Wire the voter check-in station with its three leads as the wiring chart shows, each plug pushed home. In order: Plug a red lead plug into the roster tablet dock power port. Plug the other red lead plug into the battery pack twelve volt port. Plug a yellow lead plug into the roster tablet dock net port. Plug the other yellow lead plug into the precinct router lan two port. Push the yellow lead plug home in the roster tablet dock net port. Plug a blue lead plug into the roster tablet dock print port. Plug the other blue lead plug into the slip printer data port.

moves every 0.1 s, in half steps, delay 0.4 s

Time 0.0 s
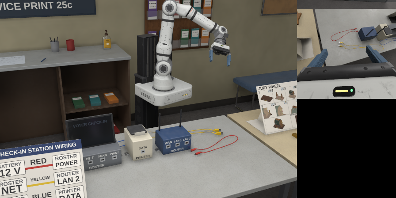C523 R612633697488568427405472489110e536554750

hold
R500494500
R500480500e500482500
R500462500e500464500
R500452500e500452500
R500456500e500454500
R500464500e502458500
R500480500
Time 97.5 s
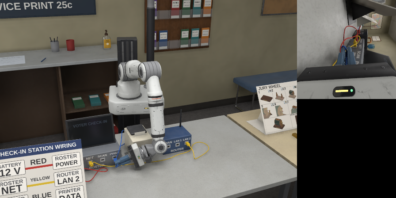C523 R461718553408530476470405496005e503614599

R494500513502504499500
R494500516503506501500
R493500519
R494500520501506502500
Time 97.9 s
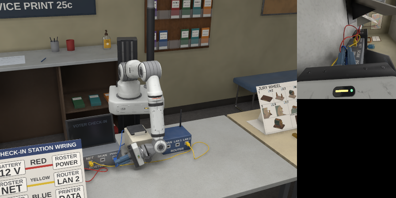C523 R460718554408530475470405496005e503613599

R494500523
R492500524
R491500527
hold
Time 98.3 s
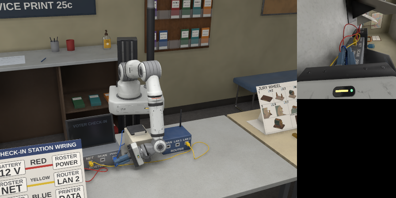C523 R460718555408530476470405496005e503613599

R499496503500500500500
hold
hold
hold
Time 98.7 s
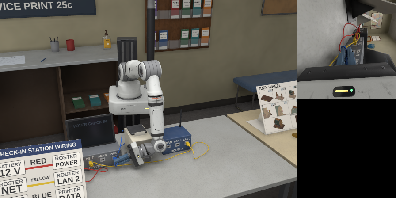C523 R460718556408530476470405497006e503612599

hold
hold
hold
hold
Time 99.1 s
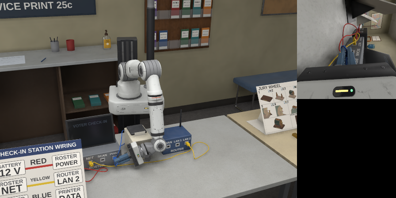C523 R460717556408530476470405497005e503612600

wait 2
R500500496
R502502489
R507502481
R513502475
R525502472
R532502484
R545500492
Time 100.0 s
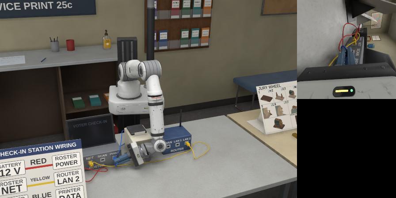C523 R460717556407530477470405496005e503613599

R553500494
R555500500
R547498506
R533498507
